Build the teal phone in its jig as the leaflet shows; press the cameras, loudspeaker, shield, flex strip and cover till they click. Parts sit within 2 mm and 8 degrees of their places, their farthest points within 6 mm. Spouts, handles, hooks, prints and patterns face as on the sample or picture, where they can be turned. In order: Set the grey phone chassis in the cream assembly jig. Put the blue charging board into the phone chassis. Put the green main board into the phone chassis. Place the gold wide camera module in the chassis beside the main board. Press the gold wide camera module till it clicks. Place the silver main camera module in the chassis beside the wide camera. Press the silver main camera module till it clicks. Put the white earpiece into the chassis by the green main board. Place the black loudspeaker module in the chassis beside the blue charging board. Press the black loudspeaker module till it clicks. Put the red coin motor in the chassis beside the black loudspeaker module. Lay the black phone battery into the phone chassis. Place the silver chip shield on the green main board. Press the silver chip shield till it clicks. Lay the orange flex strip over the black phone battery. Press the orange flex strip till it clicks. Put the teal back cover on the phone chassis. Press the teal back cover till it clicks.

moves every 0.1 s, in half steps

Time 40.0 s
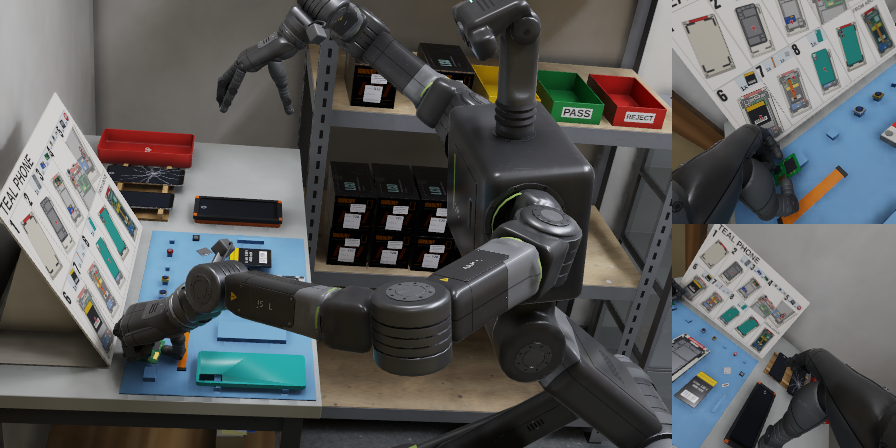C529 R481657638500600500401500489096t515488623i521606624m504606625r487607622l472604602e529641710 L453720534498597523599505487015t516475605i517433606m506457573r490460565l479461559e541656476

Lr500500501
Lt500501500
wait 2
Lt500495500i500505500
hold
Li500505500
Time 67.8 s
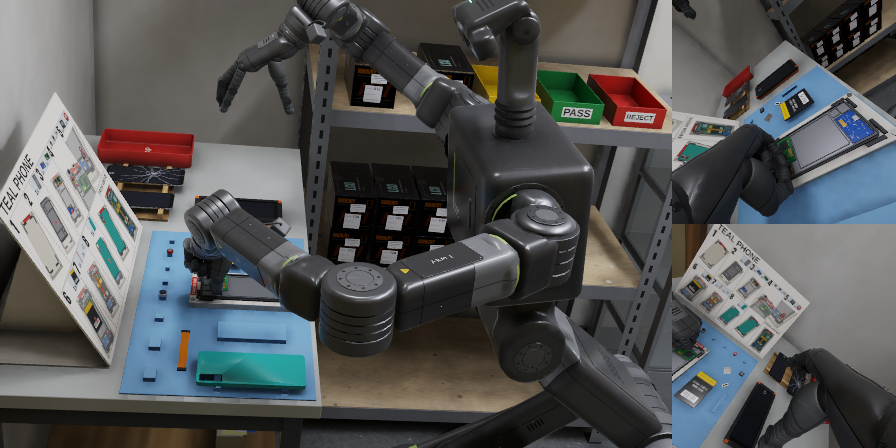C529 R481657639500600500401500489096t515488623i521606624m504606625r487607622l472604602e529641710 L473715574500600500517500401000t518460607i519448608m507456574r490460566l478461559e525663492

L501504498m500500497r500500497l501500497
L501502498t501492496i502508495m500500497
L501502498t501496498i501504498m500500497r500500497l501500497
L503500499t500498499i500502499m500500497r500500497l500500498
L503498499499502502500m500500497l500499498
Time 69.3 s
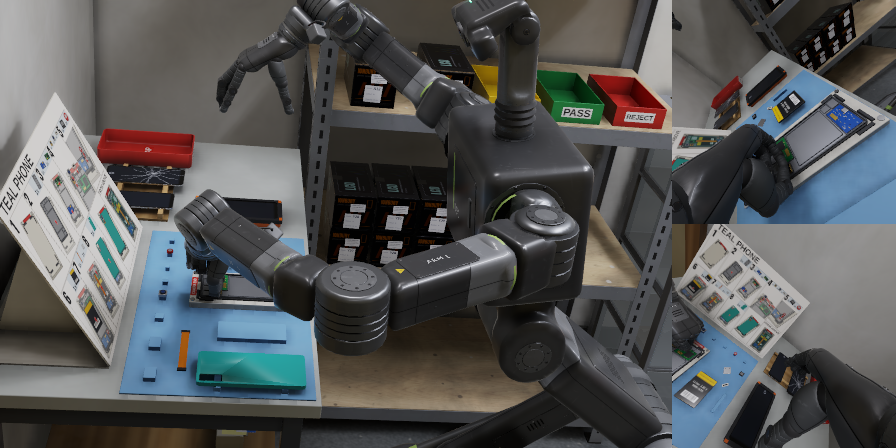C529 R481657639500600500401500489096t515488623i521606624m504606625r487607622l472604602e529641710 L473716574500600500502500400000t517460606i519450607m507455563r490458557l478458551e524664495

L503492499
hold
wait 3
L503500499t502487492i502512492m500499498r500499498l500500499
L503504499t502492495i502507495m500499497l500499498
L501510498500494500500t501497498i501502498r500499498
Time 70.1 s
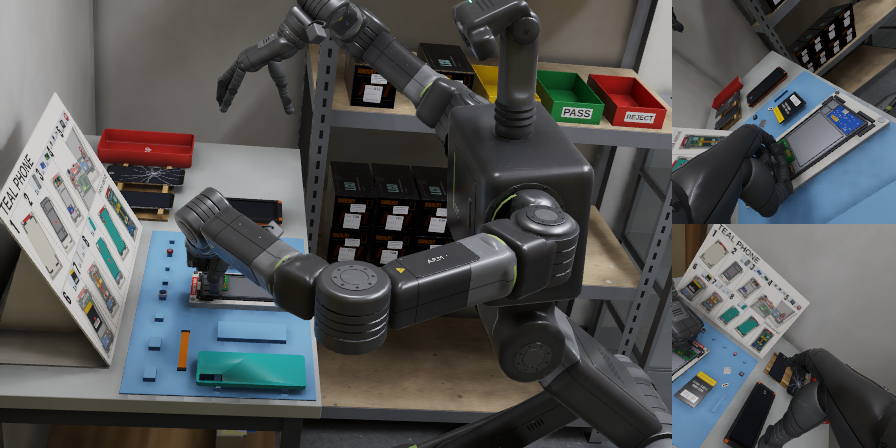C529 R481657639500600500401500489096t515488623i521606624m504606625r487607622l472604602e529641710 L473715575500600500502500400000t517460606i519450607m507454561r490457555l478458550e524664495

L501512498500488500500t500500499i501500500m499500500r500499500l501500500
L501512498502486501500m500501504r500501503l501502503
L504514498500486500500t501494497i501505497m500501505r500502504l501502504
L502512497500490500500t502488493i502510493m500501504
L504512498t502485492i501512492m500500501r499500500l500500501
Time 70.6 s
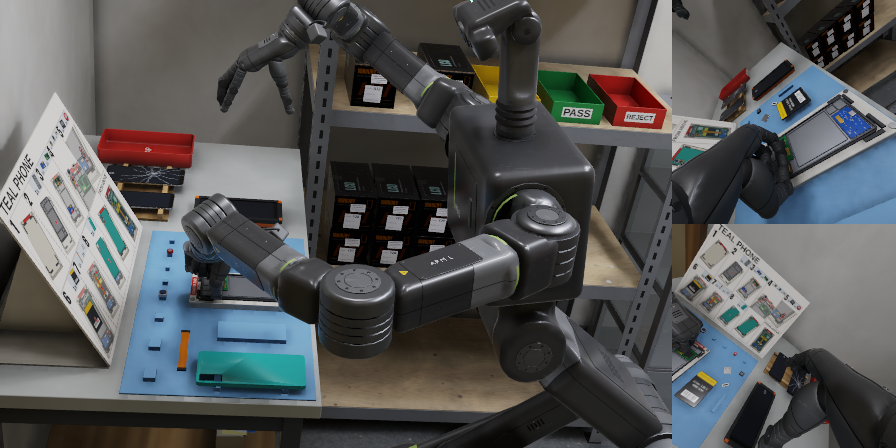C529 R482657639500600500401500489096t515488623i521606624m504606625r487607622l472604602e529641710 L473717575500600500513500401000t517460604i521450605m507455565r490458558l479459553e525664493

Lm500500499l500499499
Lm500500498r500499498l500499498
Lt503485493i502513493
hold
L501510498
L501500498t502491496i501507496m500500502r500501502l500501501
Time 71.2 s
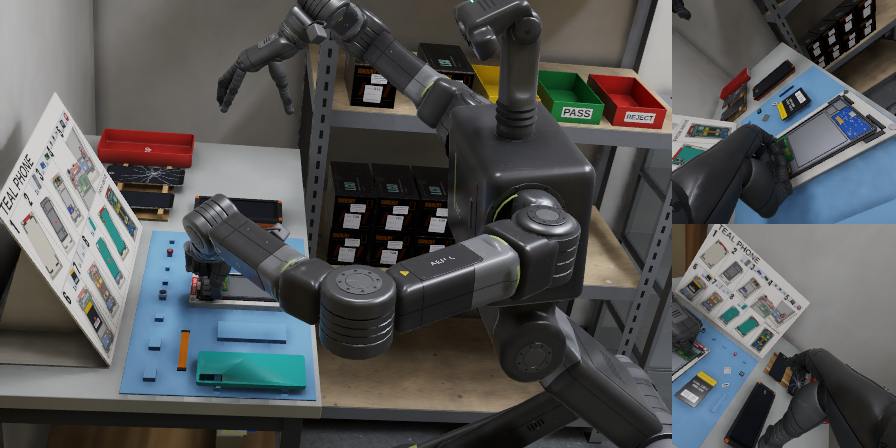C529 R482657639500600500401500489096t515488623i521606624m504606625r487607622l472604602e529641710 L473717575500600501513501401000t517460605i520450606m507456563r490457556l478458551e525664493

L499490497t501502500i499495500m500500506r500503504l500501502
L489484498t501509501i498487501m500499508r500502506l501502507
L474480496499502502500t501510501i498487501m500500506e488488516
L454486495499504502500m500500502r500500503e478494533
L431494493500506500500m500500502r500500502l500500502e473504549
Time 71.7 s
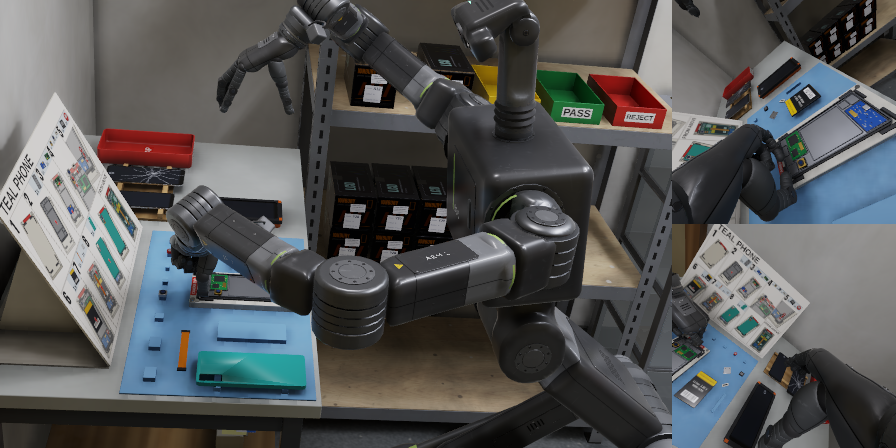C529 R482657639500600500401500489096t515488623i521606624m504606625r487607622l472604602e529641710 L466714574500600500511500401008t518469606i518436607m507456572r490460563l479460558e523663496

L420498493500506500500m500501503r500500502e470508561
L424500494500504500500r500500502
L445506495500504500500r500500502
L468510495
L486506496
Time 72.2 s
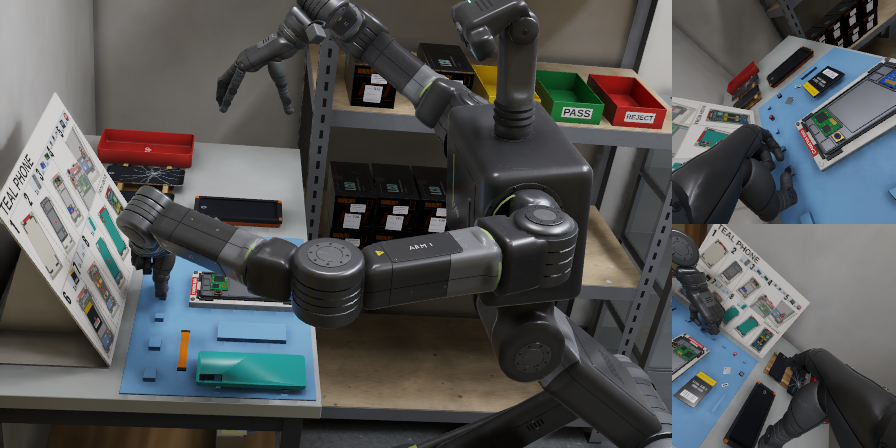C529 R481657639500600500401500489096t515488623i521606624m504606625r487607622l472604602e529641710 L451716573501600500508500400008t518469606i518436607m507457574r490460566l479460559e516665510

hold
hold
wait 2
L501504498
L501510498
L503512499500502500500
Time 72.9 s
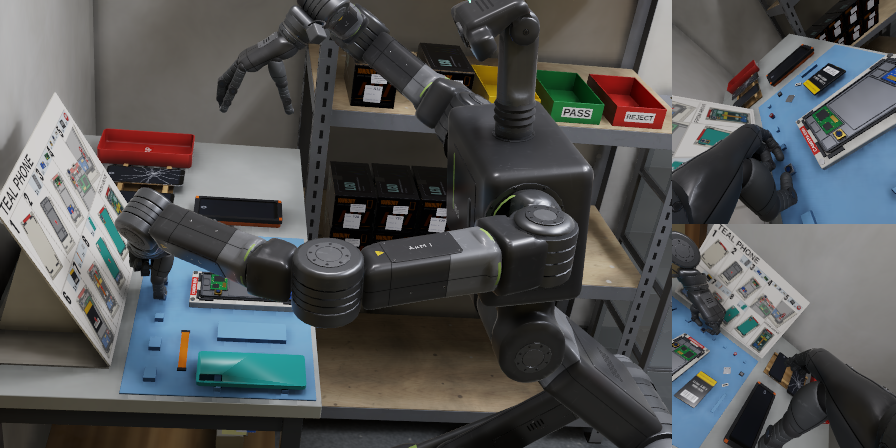C529 R481657639500600500401500489096t515488623i521606624m504606625r487607622l472604602e529641710 L450717573500600500508500400008t518469606i518436607m507457574r490460566l479460559e516666511

L504508498
L504504498
L503502499
L503500499
hold
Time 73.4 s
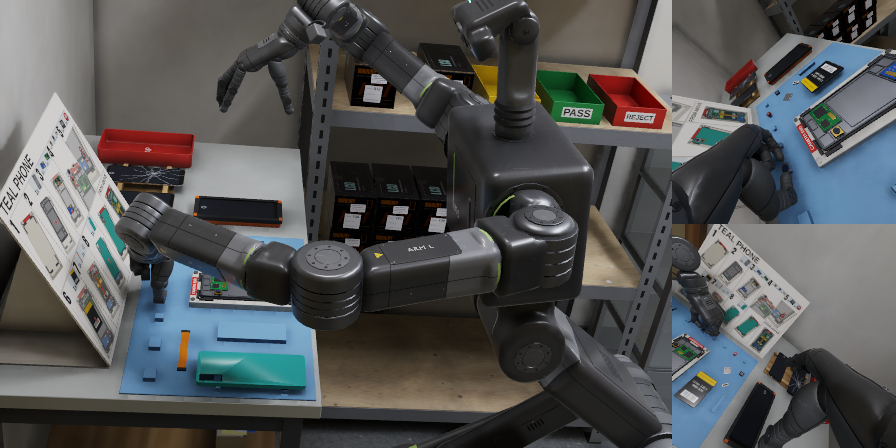C529 R481657639500600500401500489096t515488623i521606624m504606625r487607622l472604602e529641710 L450719573500600500507500400008t518469606i518436607m507457574r490460566l479460559e516667511

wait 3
Lt500495500i500505500
hold
Li501505500
Li501505500
Lt500503500i500501500
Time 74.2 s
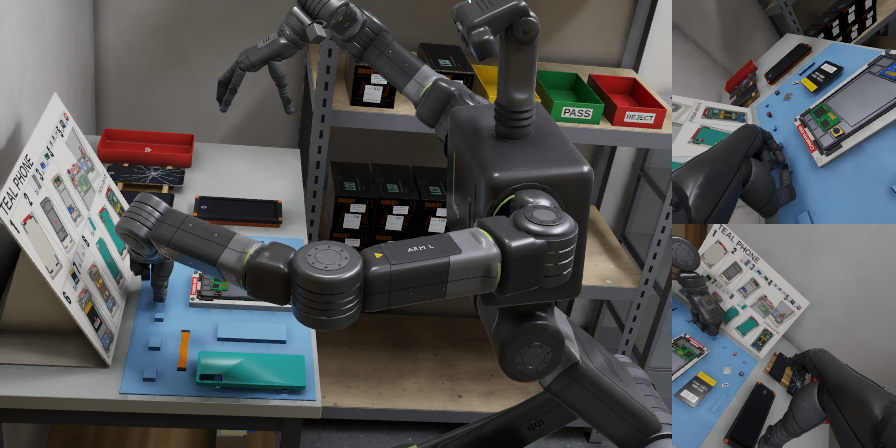C529 R481657639500600500401500489096t515488623i521606624m504606625r487607622l472604602e529641710 L450719573500600500507500400002t518466607i518441608m507457574r490460566l479460559e516667511

Lt500500498i500502498m500500498r500500498l500500499
L501496498i500501498m500500497r500500497l500500497
L501490498t500497499i500503499m500500497r500500497
L504482500t500501501i500499501m499500500r500500499l501500500
L505484499t500497502i500503502m499500503r500500503l501501503
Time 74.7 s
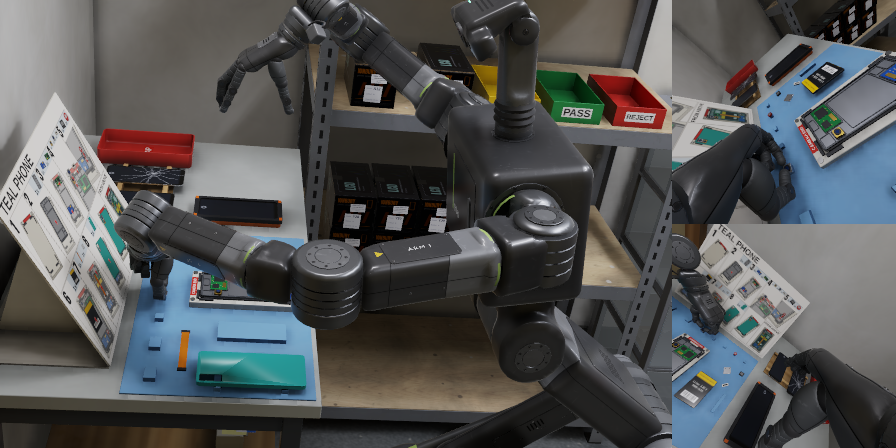C529 R481657639500600500401500489096t515488623i521606624m504606625r487607622l472604602e529641710 L450718573500600500507500400000t518465605i519444606m507457571r490460563l478460556e516666511

Lt500497501i500503501m500500503
Lt500496500i500504500l500500502
Lt500501500i500499500
L503494499t500507500i499490500
L503488499t500508500
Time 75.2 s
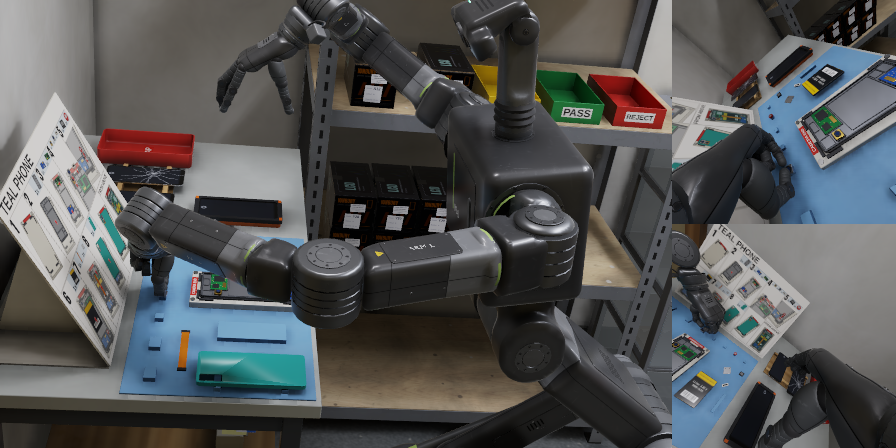C529 R481657639500600500401500489096t515488623i521606624m504606625r487607622l472604602e529641710 L451716573500600500507500400000t518465606i519443608m507457574r490460566l479461560e516666511

L503488499500504500500
L501496498500508500500t500502500
L501502498502510501500
L500504500502510501500
hold
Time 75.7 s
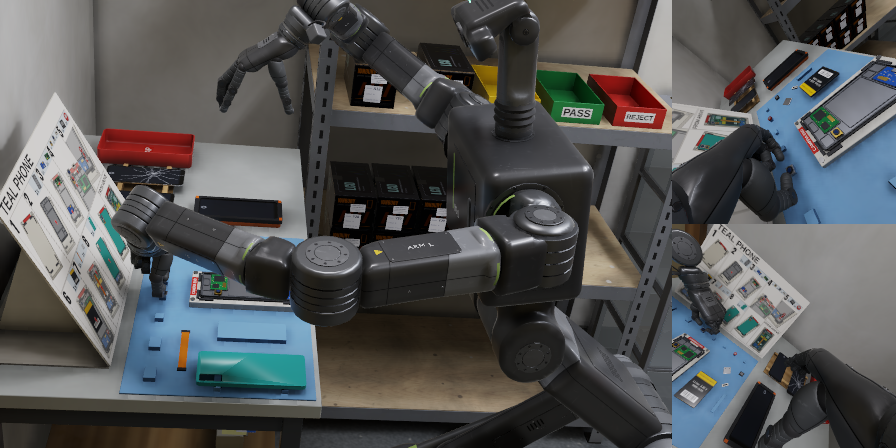C529 R481657639500600500401500489096t515488623i521606624m504606625r487607622l472604602e529641710 L450716573500600500501500400008t518470606i518436608m506457574r490460566l479461560e515666513

hold
hold
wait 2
L502504497500502500500
L502510497500504500500
L503510499500506500500
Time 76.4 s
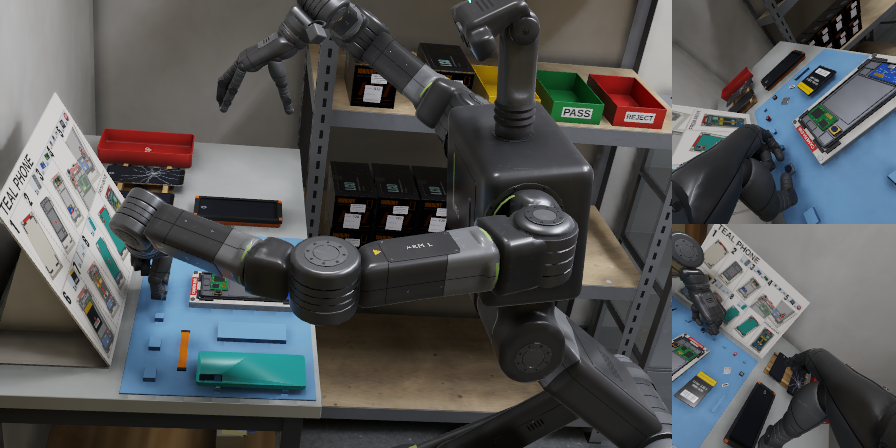C529 R481657639500600500401500489096t515488623i521606624m504606625r487607622l472604602e529641710 L450717572500600500499500400008t518470606i518436608m506457574r490460566l479461560e515667514

L503508499
L503504499
L504504498
hold
hold
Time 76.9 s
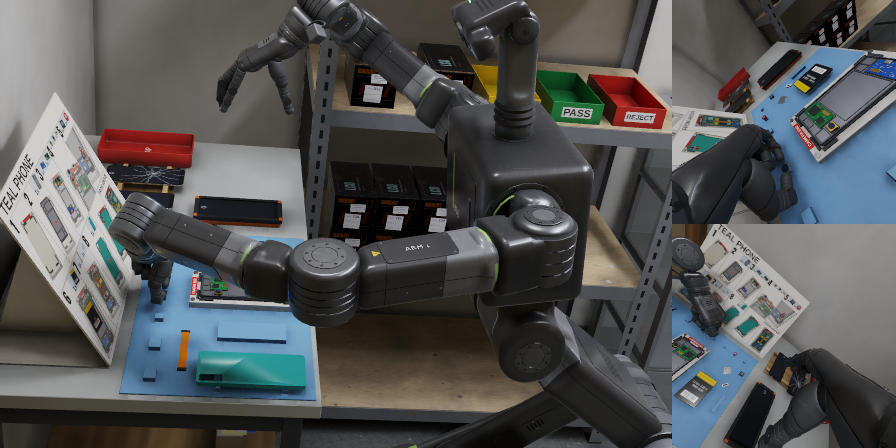C529 R481657639500600500401500489096t515488623i521606624m504606625r487607622l472604602e529641710 L450719572500600500497500400008t518470606i518436608m507457574r490460566l479461560e515668514

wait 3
Lt500495500i500505500
hold
Li501505500
Li501505500
Lt500503499i500501499
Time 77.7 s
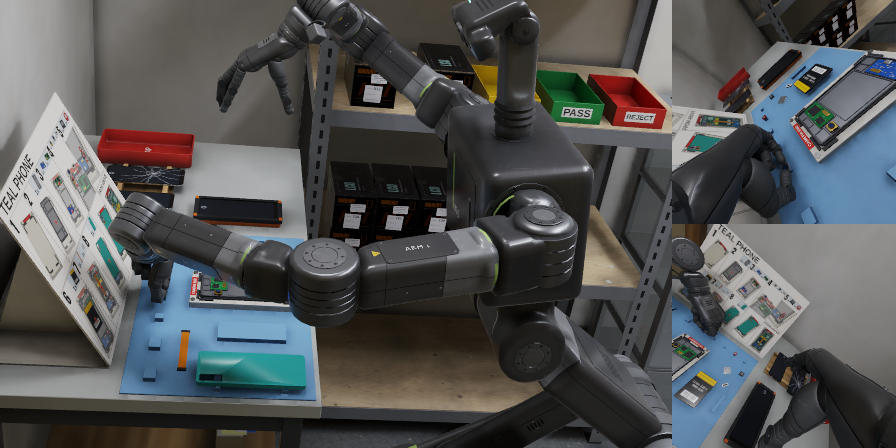C529 R481657639500600500401500489096t515488623i521606624m504606625r487607622l472604602e529641710 L450719573500600500497500400002t518466607i518441609m506457574r490460566l479461560e515668514

Lt500500499i500503498m500500498r500500498l500500498
L501496498t500498498m500500497r500500497
L501490498i500503499m500500497r500500497l501500497
L505480499i501504499m500500497r500500497
L510472499t500497499m500500497r500500497l501500498
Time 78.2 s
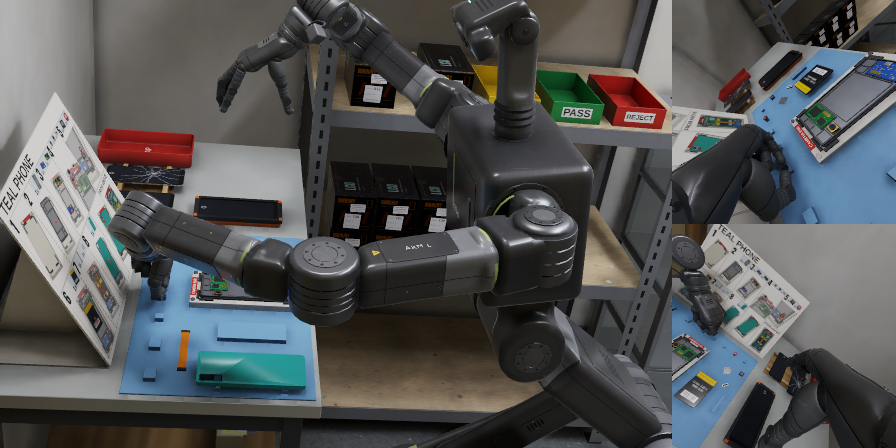C529 R481657639500600500401500489096t515488623i521606624m504606625r487607622l472604602e529641710 L451717573500600500497500400002t518466606i518442608m507456571r490460563l479461557e515667514

L525472501500498500500m500500497r500500497l500500498
L550480502500492500500m500500497l500500498e519486446
L569490502500488500500
L575494504500488500500m500499498r500499498l500499499
L563500503500490500500
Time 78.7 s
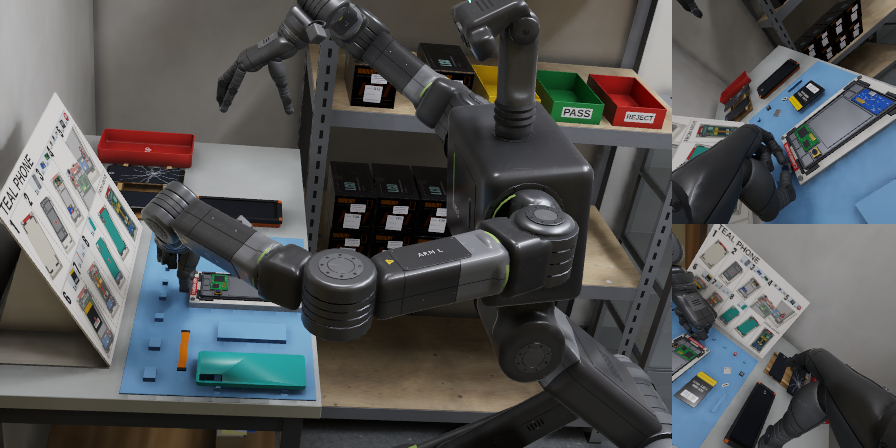C529 R482657639500600500401500489096t515488623i521606624m504606625r487607622l472604602e529641710 L463713573500600500504500400002t517467606i519442608m507456567r490460560l479460554e520664500

L543506503
L525510501501496498500m500500499r499499499l500499499
hold
hold
hold
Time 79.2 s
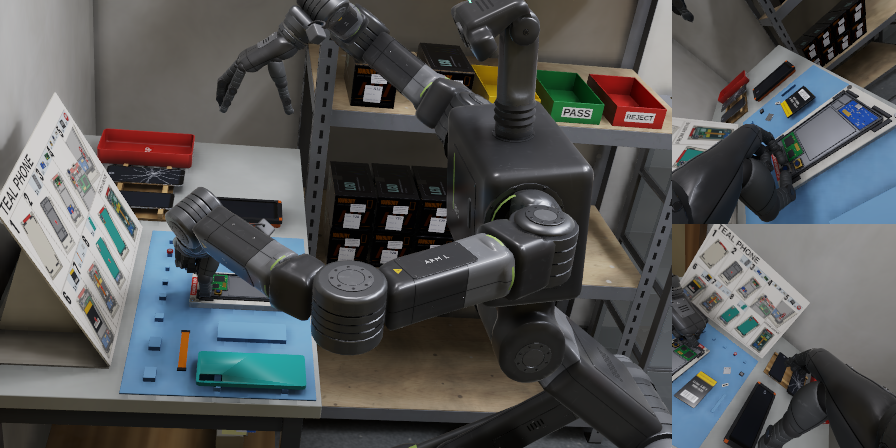C529 R481657639500600500401500489096t515488623i521606624m504606625r487607622l472604602e529641710 L469715574500600500507500400002t517467606i519442608m507456565r490459558l478459553e523665496

hold
hold
L501502498502492501500
L501506498502486501500
L501508498500488500500
hold
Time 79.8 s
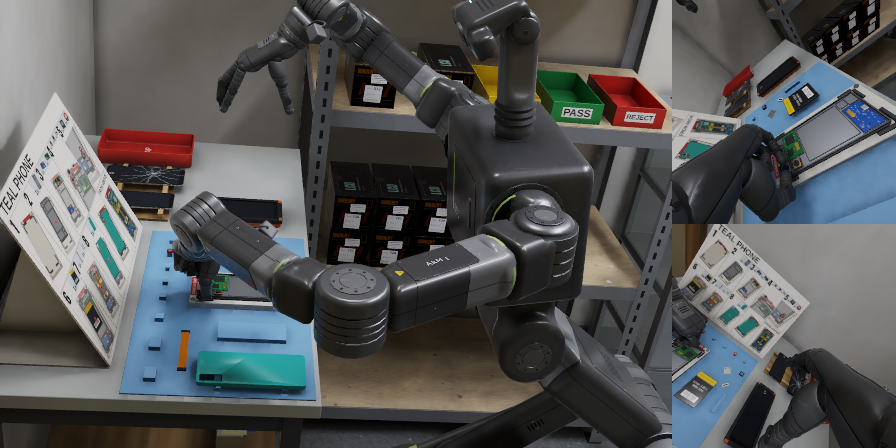C529 R482657639500600500401500489096t515488623i521606624m504606625r487607622l472604602e529641710 L469716574500600500515500401002t517467606i519442608m507456565r490459558l478459553e524665495

L502502501
hold
hold
hold
hold
Lt500499499i500502499
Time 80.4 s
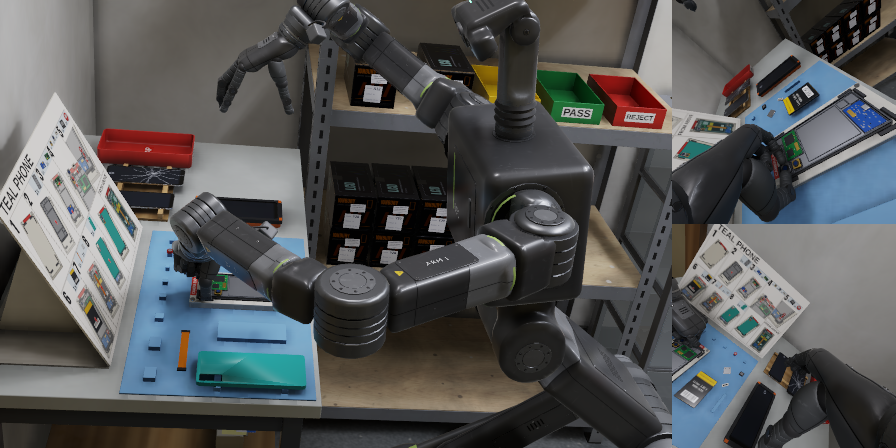C529 R481657639500600500401500489096t515488623i521606624m504606625r487607622l472604602e529641710 L469717574500600500514500401002t517467607i519442608m507456565r490459558l478459553e524665495

Lt500499500i500501500
Lt500501500i500499500
Lt500502500i500498500
Lt500503500i500497500
Lt500501500i499497500m500501504r500501503l500501502
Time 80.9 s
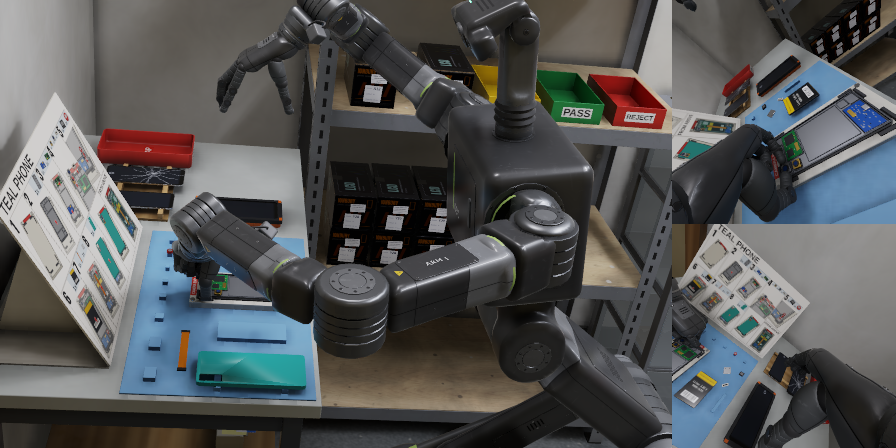C529 R481657639500600500401500489096t515488623i521606624m504606625r487607622l472604602e529641710 L469717574500600500514500401005t517469606i519440609m507456565r490459558l478459553e524665495

L503494499t500499500m500500506r500502503l500502503
L503488499m500500506r500501506l500501502
L501486498i500500499m500500505l500500502e500488500
Lm500500502l501500502
Lm500500502r500500502
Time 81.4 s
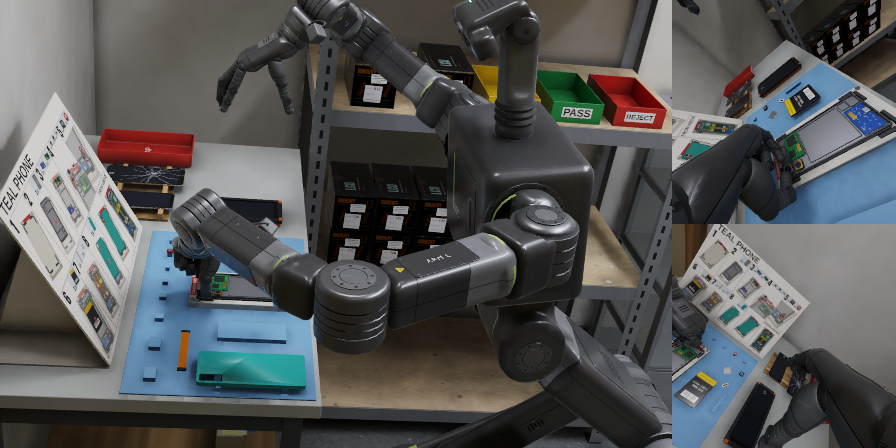C529 R481657639500600500401500489096t515488623i521606624m504606625r487607622l472604602e529641710 L468715574500600500514500401005t518468607i518438608m507456573r490460564l478460557e524664495

Ll501500502
L503498499
Ll500500502
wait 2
Lt500495500i501505500
L503500499
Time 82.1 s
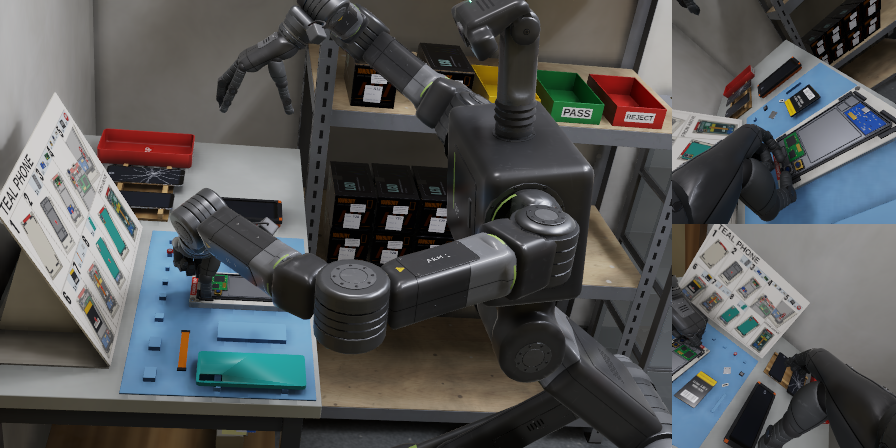C529 R481657639500600500401500489096t515488623i521606624m504606625r487607622l472604602e529641710 L469715574500600500514500401005t518467607i518439608m507456574r490460566l478460559e524664495

Li500505500
L503502499i500505500
L501506498500498500500i500505500
L501512498500496500500t500499500i501505500
L501512498499494502500t500498500
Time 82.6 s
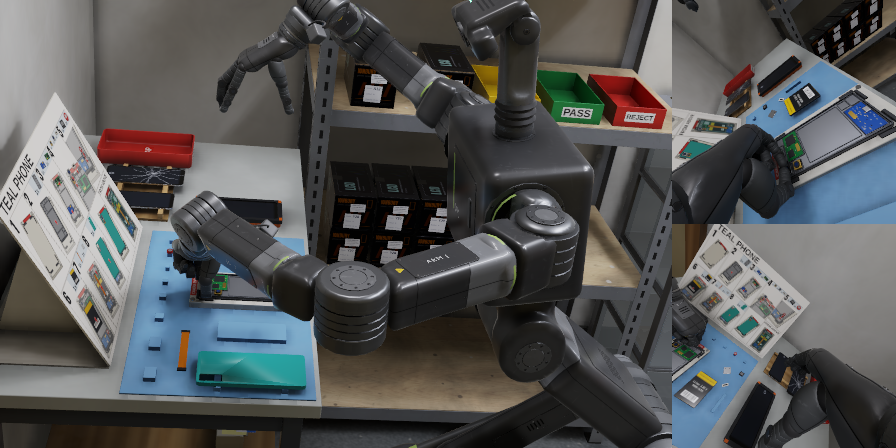C529 R482657639500600500401500489096t515488623i521606624m504606625r487607622l472604602e529641710 L469716574500600500516500401000t517462606i519448607m507456574r490460566l478460559e524664495

L502516497500494500500t500497500
hold
L502514497t500497501
Lt500497501
hold
Lt500496501
hold
L502512497t500501500i499500500
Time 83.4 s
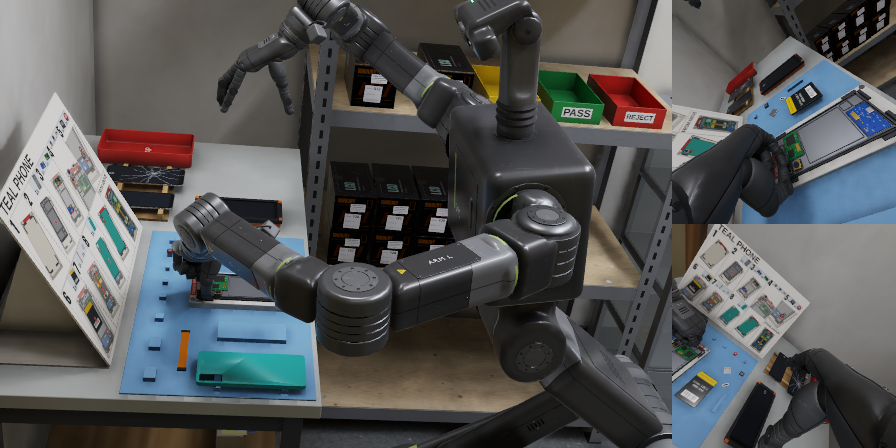C529 R482657639500600500401500489096t515488623i521606624m504606625r487607622l472604602e529641710 L469717574500600501518501402000t517460606i520448607m507456574r490460566l478460559e524664495

L502500497t500503500i499497500
L503488499t500506501i499493501
L504482509499504502500t501507501i499491501
L504482524499510502500t500505500
L505488545500518500500t500503500i499496500
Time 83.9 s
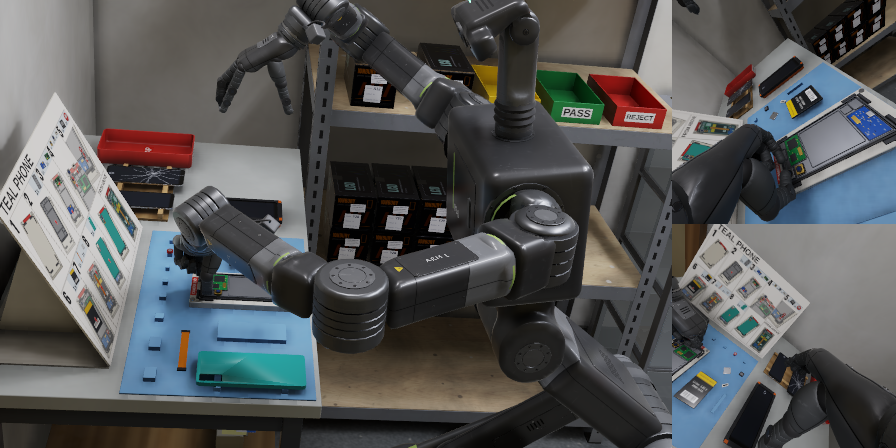C529 R481657639500600500401500489096t515488623i521606624m504606625r487607622l472604602e529641710 L469715576500600500515500401003t518467606i518440608m507456574r490460566l478460559e523663496

L505494564500526500500e470502557
L508498580500532500500e465504573
L507498584500536500500e467504581
L510498588500536500500
L508498587502536501500
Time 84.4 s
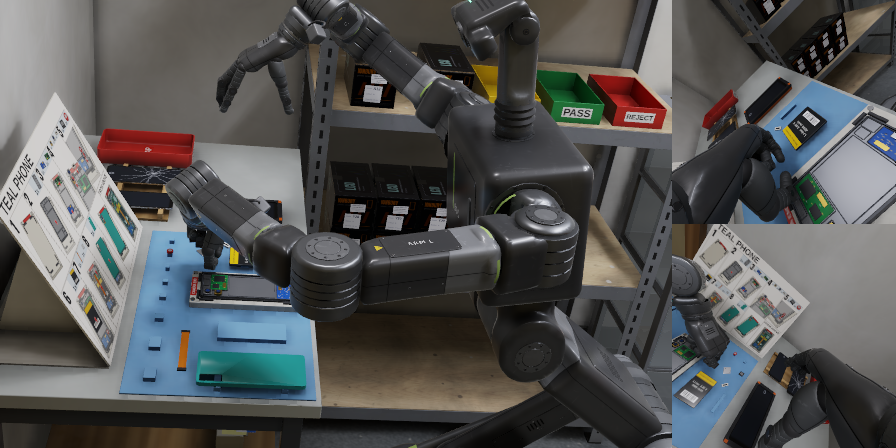C529 R481657639500600500401500489096t515488623i521606624m504606625r487607622l472604602e529641710 L470714596500600500487500401005t517468606i518438608m507456574r490460566l478460559e515664515

L508498587502536501500
L507498584500536500500
L510500576500532500500
L509502566500528500500
L506510544500520500500e502500569
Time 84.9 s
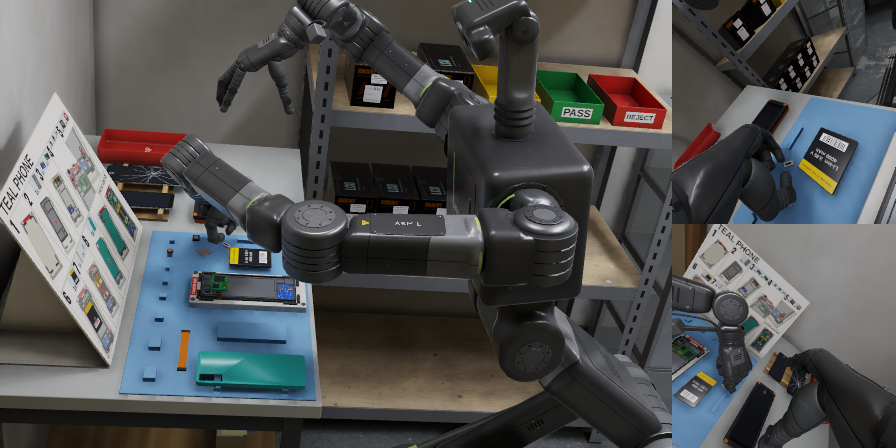C529 R481657639500600500401500489096t515488623i521606624m504606625r487607622l472604602e529641710 L472715617500600500458500409005t517468606i518438608m507456574r490460566l478460559e511667541

L504516521e502502539
L501512505501502503500
hold
hold
hold
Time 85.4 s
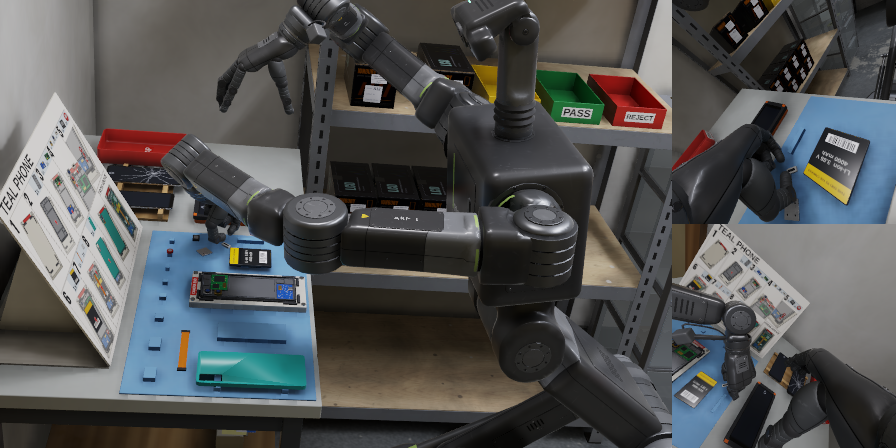C529 R481657639500600500401500489096t515488623i521606624m504606625r487607622l472604602e529641710 L472717620500600500454500411005t517468606i518438608m507456574r490460566l478460559e512667545

hold
L501504498
L501512498
L501516498
L501514498
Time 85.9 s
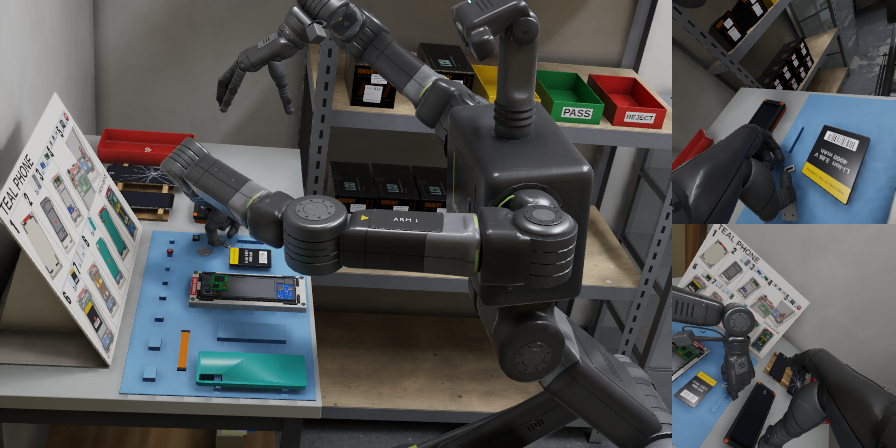C529 R481657639500600500401500489096t515488623i521606624m504606625r487607622l472604602e529641710 L472719620500600500454500411005t517468606i518438608m507456574r490460566l478460559e512668546

L502508497
L504506498
hold
hold
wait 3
Lt500495500i501505500
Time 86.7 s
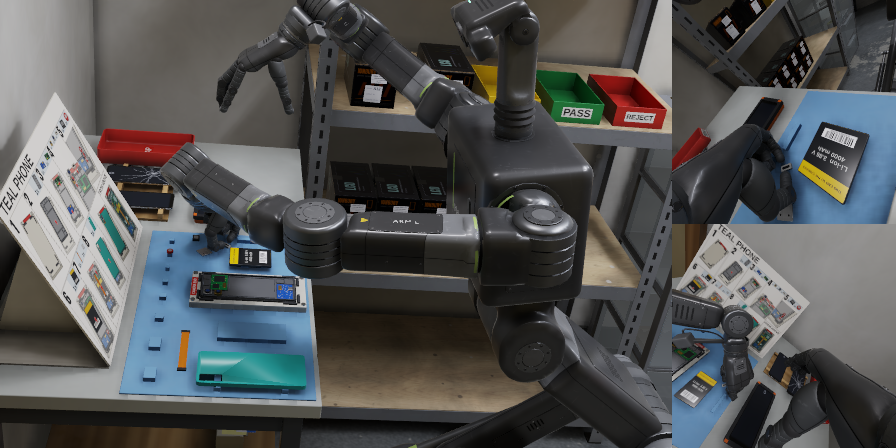C529 R481657639500600500401500489096t515488623i521606624m504606625r487607622l472604602e529641710 L472721620500600500454500411005t517468606i518438608m507456574r490460566l478460559e512669546

hold
Li501505500
Li500505500
Li500505500
Lt500503499i500501499
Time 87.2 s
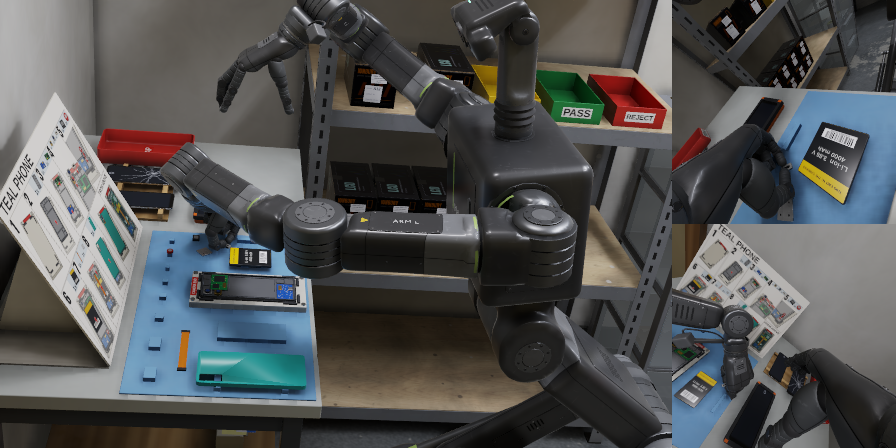C529 R481657639500600500401500489096t515488623i521606624m504606625r487607622l472604602e529641710 L472721620500600500454500411000t517464607i519445609m507456574r490460566l478460559e512669546

Lt501500498i501502498m500500499r500499499l500500499
Lt501498498m500500497r500500497l501500497
L501494498t500497499i500503499
L501488498m500500497r500500497l501500498
L503478499t500497499m500500497r500500497l500500498
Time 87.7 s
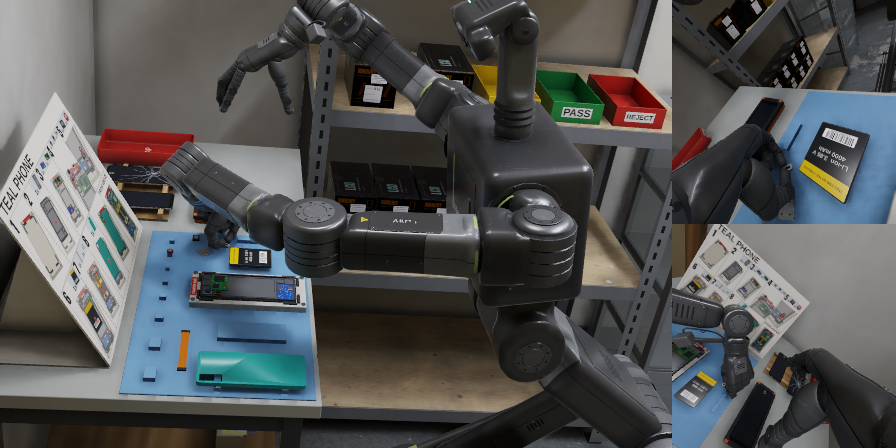C529 R481657639500600500401500489096t515488623i521606624m504606625r487607622l472604602e529641710 L471720620500600500455500411000t517465606i519446608m507456571r490460563l479460557e512669546

L504466498i501504498m500500497l500500498
L502462492500494500500m500500497r500499497l500500498
L501470487500482500500m500500497l500499498
L501482479500470500500e498488450
L501492475500464500500e500490439
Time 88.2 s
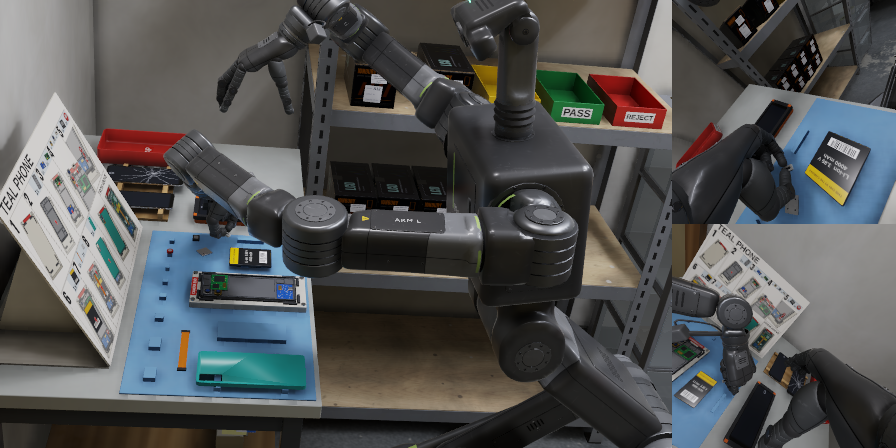C529 R481657639500600500401500489096t515488623i521606624m504606625r487607622l472604602e529641710 L471714618500600499465499406000t518465606i519446608m507456566r490459559l478459553e511665539

L499496474502462501500t500496498r500499499e501490440
L500500477503462499500
L500496477503462499500
L501498475500462500500
L499496474500462500500
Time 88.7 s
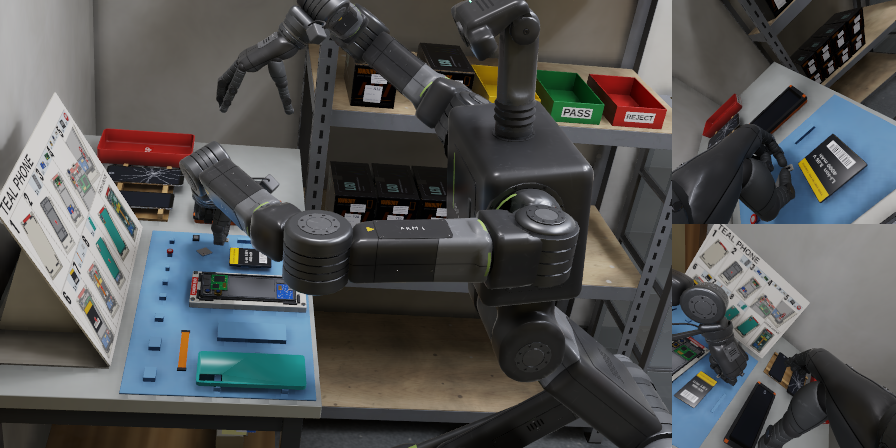C529 R481657639500600500401500489096t515488623i521606624m504606625r487607622l472604602e529641710 L471714612500600500498500400000t518465606i519446608m507456566r490458558l478459553e512663525

L499498474500462500500
L499498474500462500500e508472463
L499498474500462500500
L499498474500462500500
L501498475500460500500
